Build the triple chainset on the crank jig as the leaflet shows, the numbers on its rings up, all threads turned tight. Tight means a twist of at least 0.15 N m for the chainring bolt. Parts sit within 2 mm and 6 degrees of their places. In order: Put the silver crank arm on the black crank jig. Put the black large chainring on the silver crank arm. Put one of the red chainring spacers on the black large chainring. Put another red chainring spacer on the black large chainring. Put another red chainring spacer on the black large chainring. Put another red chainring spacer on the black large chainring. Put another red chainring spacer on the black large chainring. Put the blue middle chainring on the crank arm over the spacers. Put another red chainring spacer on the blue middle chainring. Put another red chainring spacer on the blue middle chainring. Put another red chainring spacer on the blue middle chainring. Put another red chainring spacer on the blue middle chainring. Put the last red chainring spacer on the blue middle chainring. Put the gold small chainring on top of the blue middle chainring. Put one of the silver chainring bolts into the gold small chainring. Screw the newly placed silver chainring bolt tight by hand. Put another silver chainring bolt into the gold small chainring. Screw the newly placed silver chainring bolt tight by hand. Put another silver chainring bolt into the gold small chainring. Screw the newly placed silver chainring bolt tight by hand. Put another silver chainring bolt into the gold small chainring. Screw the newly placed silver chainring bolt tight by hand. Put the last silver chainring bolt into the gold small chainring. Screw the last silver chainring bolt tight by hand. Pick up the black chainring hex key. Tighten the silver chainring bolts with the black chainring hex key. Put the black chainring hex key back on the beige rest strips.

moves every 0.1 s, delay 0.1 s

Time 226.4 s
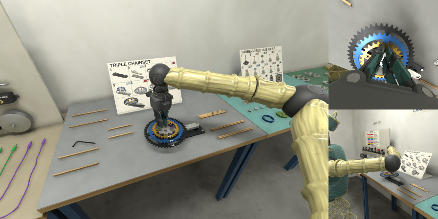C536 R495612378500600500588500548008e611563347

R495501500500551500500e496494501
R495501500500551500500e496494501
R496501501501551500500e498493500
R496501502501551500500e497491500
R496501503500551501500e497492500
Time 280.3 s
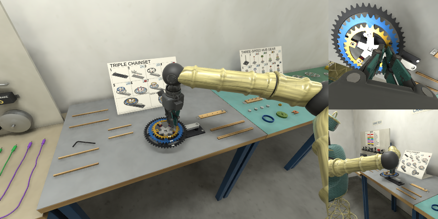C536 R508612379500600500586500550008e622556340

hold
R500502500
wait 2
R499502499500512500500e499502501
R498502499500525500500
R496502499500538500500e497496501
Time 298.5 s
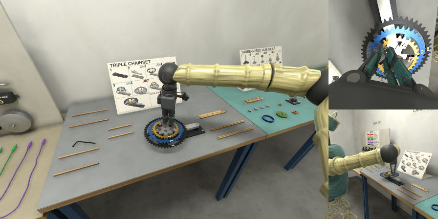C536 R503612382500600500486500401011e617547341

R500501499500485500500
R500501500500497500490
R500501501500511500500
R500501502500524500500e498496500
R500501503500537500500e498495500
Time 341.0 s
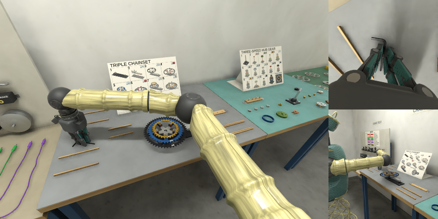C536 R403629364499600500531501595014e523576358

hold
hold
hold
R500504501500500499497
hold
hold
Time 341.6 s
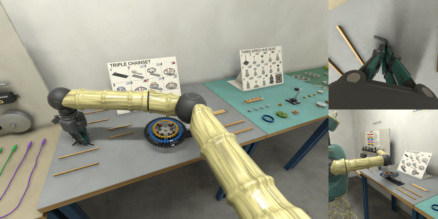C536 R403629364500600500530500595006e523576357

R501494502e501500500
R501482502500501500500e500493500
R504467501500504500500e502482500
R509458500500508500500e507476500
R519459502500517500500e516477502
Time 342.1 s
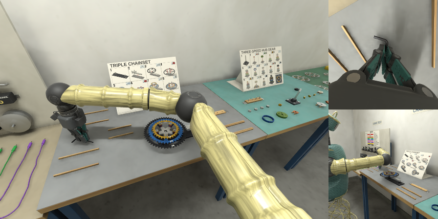C536 R404622365500600500533500594005e524573357

R528470503500526500500e527484504
R536482505500533500500e534492506
R541494506500536500500e539498506
R542500506500537500500e540500505
R542500506500538500500e542498503
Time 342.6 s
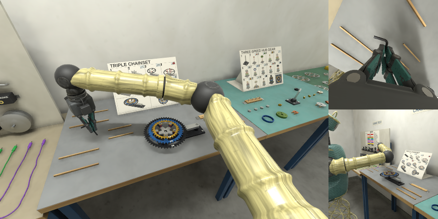C536 R420608367499600500574500567005e539566360

R542500506500538500500e541499502
R543500506500538499500e542498500
R542501506499537499500e539499499
R542500506499538500500e542498497
R542500506500538500500e540498496
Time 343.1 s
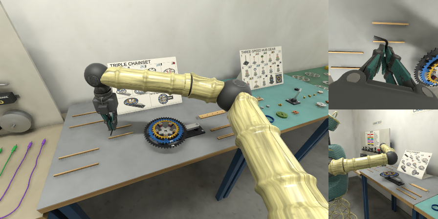C536 R443609371500600500600500502005e562565360

R542500506500538500500e541497494
R542499506500538500500e540497493
R542499506500538500500e538498492
R542499506500538500500e539495490
R542500506499538500500e537496489
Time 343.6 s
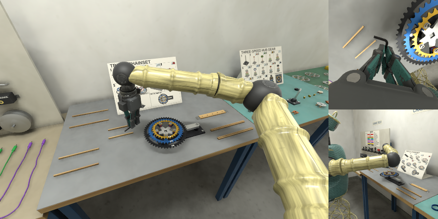C536 R466608374499600501577501436005e585564357

R542499505499538500500e536497488
R541500506500537499500e536498487
R542500506500538499500e537496485
R541500506500538500500e536497484
R541499506500537500500e536499483
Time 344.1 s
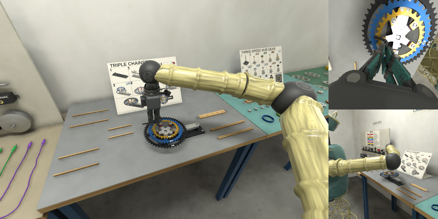C536 R489608377500600500515500401005e606562350

R542499506500537500500e534498482
R542500505500538500500e535497480
R542500505500538500500e532497480
R542499506500538499500e531499480
R541499506500538499500e530498479
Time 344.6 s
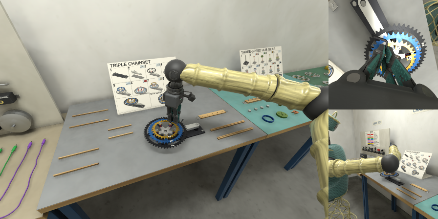C536 R512608381499600500447500415005e625561339

R540500506500536500500e528499479
R537502505500533500500e525499480
R526511504500524500500e518504486
R513520502500513500500e510509493
R504520501e504509498
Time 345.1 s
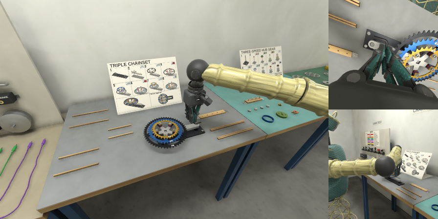C536 R531610384500600500408500462005e639562329

R501514500500501499500
R500507500
hold
hold
R499499499
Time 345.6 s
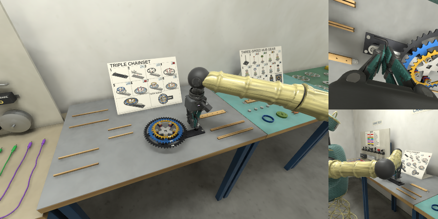C536 R533617384500600500406500466005e640564329

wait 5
R499502501
R498505501
R499506501
R500504500
hold
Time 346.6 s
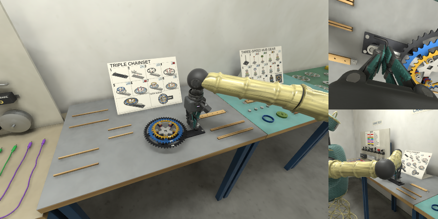C536 R533619384500600500406500466005e640565329

R499500500500500500506
R499500500
hold
hold
hold
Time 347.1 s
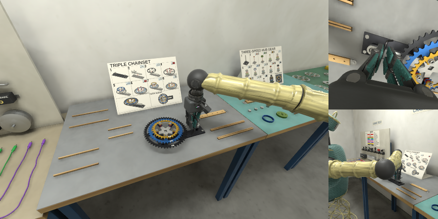C536 R532619384500600500406500466012e640565329

hold
hold
R500500500500500500503
R500500500500500500496
hold
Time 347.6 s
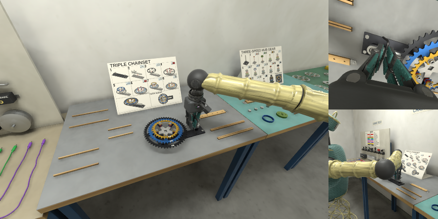C536 R533619384500600500406500466012e640565329

hold
hold
R499499500500500500494
hold
hold
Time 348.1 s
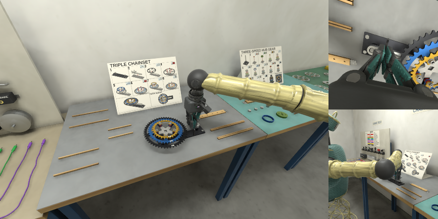C536 R532619384500600500406500466005e640565329

hold
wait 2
R500493499
R501485497e502497498
R502478492
R503476488
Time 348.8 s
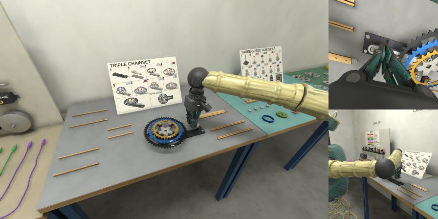C536 R533616384500600500406500466004e640564328

R504479488
R503485491
R501493496
R500498499
hold
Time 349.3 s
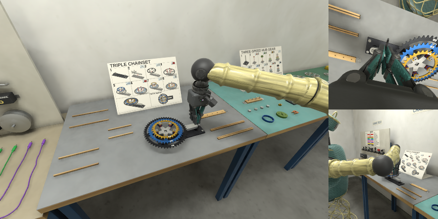C536 R534607379500600500406500466004e642559326

hold
hold
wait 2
R497499499502500494500e492497507
R495499499504500489500
R495500499503500491500
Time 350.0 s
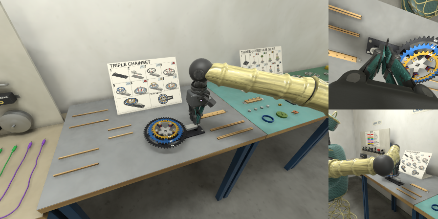C536 R534607379505600502406506466004e641559327

R498499499
hold
R501497500
R499491500
R499487500
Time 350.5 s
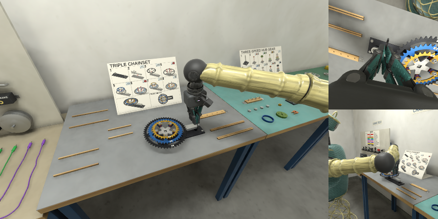C536 R533607379511599504406511466004e638556329

R499490500
hold
hold
R500500499
hold
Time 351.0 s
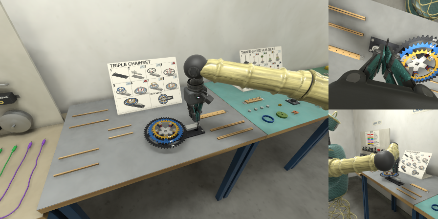C536 R533603379511599504406511466004e637554329

hold
R492500500500495500500e495504505
R482500499500490500500e490502509
R472500497500485500500e482500514
R464499496500481500500e478499517
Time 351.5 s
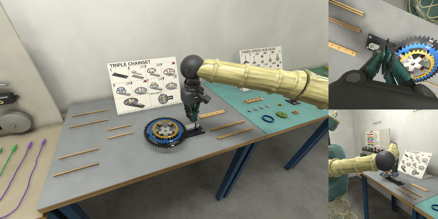C536 R528603378510599505410511457004e635554330

R461499495500478500500e475499518
R460499495500477501500e475499517
R462499494500478501500e475500516
R467499494500481500500e475500515
R476502496500486500500
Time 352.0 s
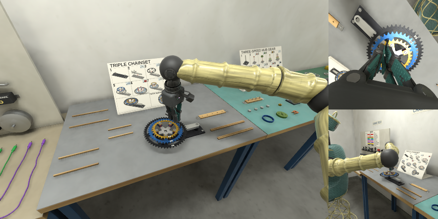C536 R508602375507599508435511425004e622553340

R486504497500492500500
R494503498500496500500
hold
hold
hold
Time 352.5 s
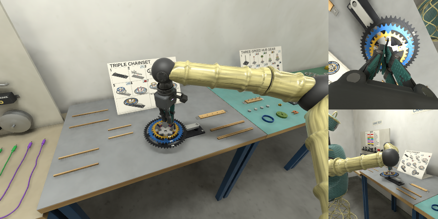C536 R502603374507599509444511418004e616554343

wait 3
R500500500
R500501500
R500502500500500501500
R500502500
R500502500
hold
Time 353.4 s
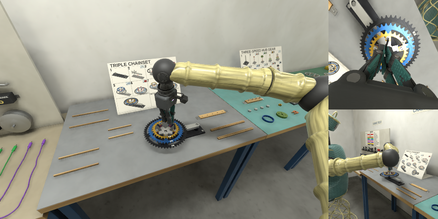C536 R502604374506599509443511418004e617554343

R500502500
R500502500
R500502500
hold
hold
R501501502500507500500e500504501
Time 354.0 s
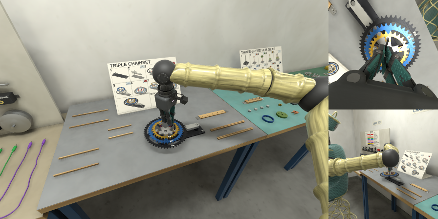C536 R503605374506599509443511418004e617555343

R503501504500514500500
R504501505499519501500
R505500505500522501500e501498499
R506500505500523500500e501499499
R506501504500523500500e501499499
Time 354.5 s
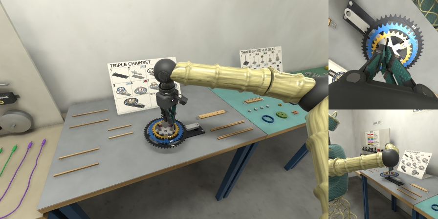C536 R504605376507600506424509436004e617555343

R506500504501523500500e502497498
R507500503501524499500e502495498
R507501503500524499500e502495498
R507501502500523499500e502496498
R506500501500520499500e501498499
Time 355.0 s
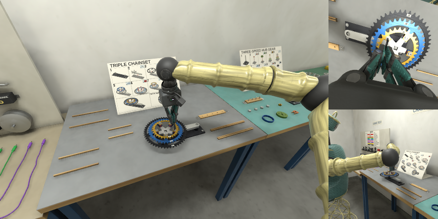C536 R508605378509600502404509474004e618553342

R504500500500515499500e501498499
R502500500500509499500e499498500
hold
hold
R499500500500497500500
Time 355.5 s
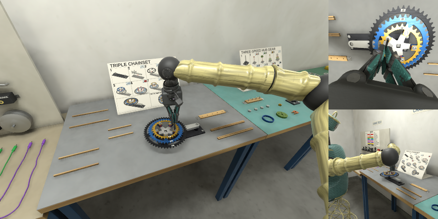C536 R509605378510599501401510495004e619552341

R498500499500493500500
R498500499
R499500500500498500500
R499499500
R500498500
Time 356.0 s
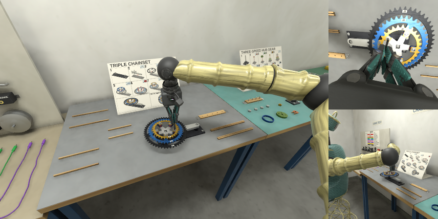C536 R509605378510599501401510489004e618552342

R500495500
R500493500
R499494499
hold
R500500500
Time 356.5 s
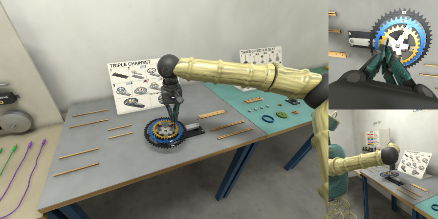C536 R509603378510600501401510488004e618550341

hold
hold
hold
R494500502500495500500e495505504
R489500504500489500500e491504506
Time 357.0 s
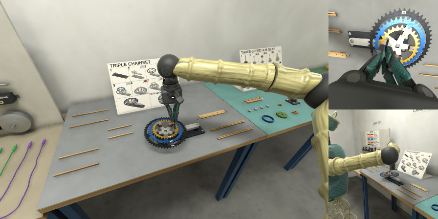C536 R509603378510599501401510488004e618550341

R483500506500482500500e486503508
R478499507500477500500e483503510
R476499508500474500500e480504511
R475499508500473500500e481503510
R475500506500473500500e482503509
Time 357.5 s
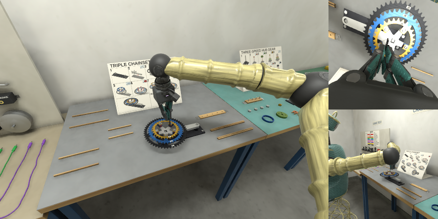C536 R499603382509600504411510455004e610552346

R476499506500473500500e483502508
R478499505501474500500e484502507
R481500504501477500500e486502506
R487502502501484500500e491503504
R492503501500491500500
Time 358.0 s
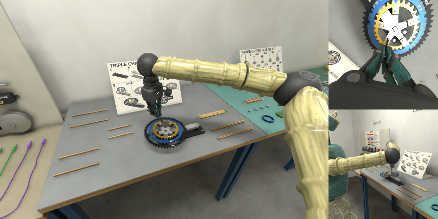C536 R487603385506599508443510418004e601554350

R497502500500496500500
hold
R500500500
hold
hold
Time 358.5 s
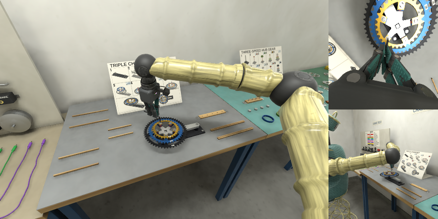C536 R485603385505599509450510414004e599554351

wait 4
R500500500
R500501500
R500502500499500501500
R500502500
R500502500
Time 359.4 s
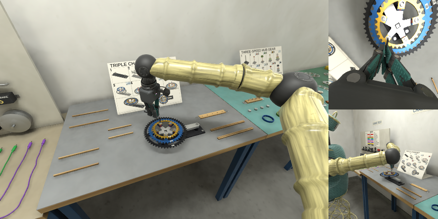C536 R485604385504600508450509414004e599555351

R500502500
R500502500
R500502500
R500502500
hold
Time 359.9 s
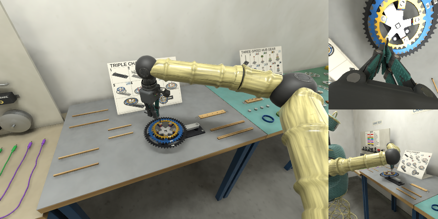C536 R485605385504600508450509414004e600555351

hold
R501501502500506500500
R502500504500513500500e498501501
R504500505500518500500e501501500
R504500505500521500500e499498500
R505500505500523500500e501497499
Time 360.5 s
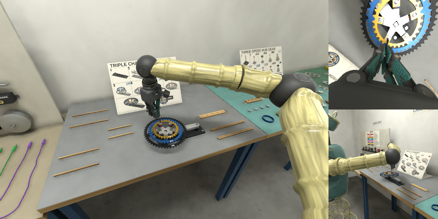C536 R486605387506600506434508426004e599555351

R505500505500523500500e501497499
R506500504501523500500e501497499
R506500503501523499500e501496499
R506500503500523499500e501496499
R506500502500523499500e501497499
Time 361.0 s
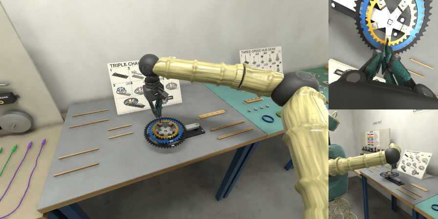C536 R489605389507600504410508456004e600554351

R505500501500519499500
R504500501500515499500
R502500500500509499500
hold
hold
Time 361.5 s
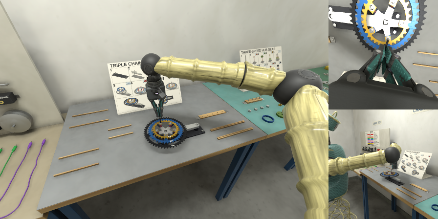C536 R492605390509600502402509484004e601552350

R499500499500497500500
R498500499500493500500
Re500504501
R499500500499498500500
hold
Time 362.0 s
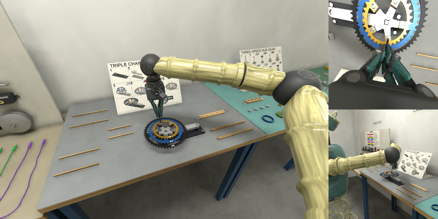C536 R491605390509600503403509478004e601553350

R500498500
R500494500
R500492500
hold
R499499499
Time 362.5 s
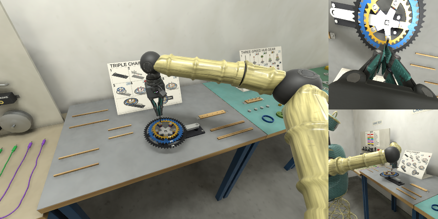C536 R491603390509600502403509477004e600552350

hold
hold
R500500495500494500500
R500500488500488501500e506503498
R500499480500480501500e509504497
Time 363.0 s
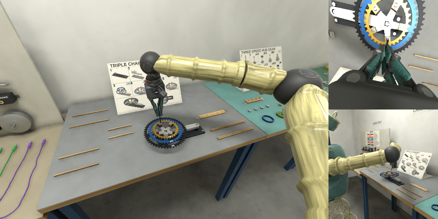C536 R491603388509600502405509472004e601552350

R501499475499475500500e510504497
R501499472499472500500e509503497
R501499470500471500500e511503496
R501499470500472500500e510503496
R501499472500475499500e508503497
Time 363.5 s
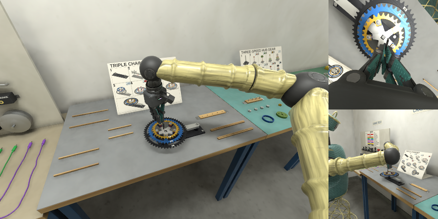C536 R492603374506600507429509430004e606553348

R501502480499482499500
R501504488499489500500
R500503495499495500500
hold
hold
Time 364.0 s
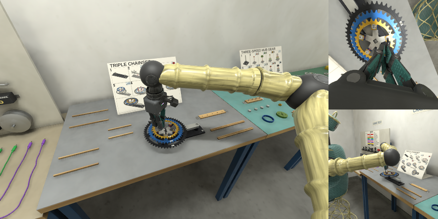C536 R492604366504600507449508415004e609554347

hold
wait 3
R500500500
R501501500500500501500
R501502500499500501500
hold
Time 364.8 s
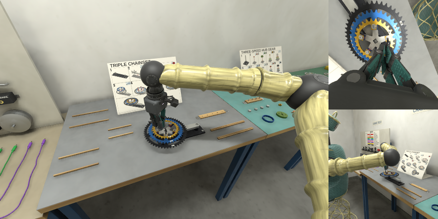C536 R492604366504600507448508415004e610555347

R499501500
R499501500
R500502500
R500503500
hold
